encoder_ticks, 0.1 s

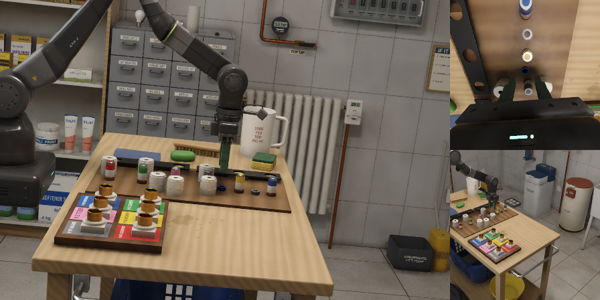R joints -2 48 72 0 59 1, 635 -50 930, 0 0 -100, 1 -100 0, 41. Torso joints 476. Base. Camera 502 -1957 1447, 7 97 -24, 99 -4 10
2031,2595,2872,2050,2723,2058,41,476,0,0,2048

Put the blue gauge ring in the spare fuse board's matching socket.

2031,2601,2874,2050,2716,2058,41,476,0,0,2048
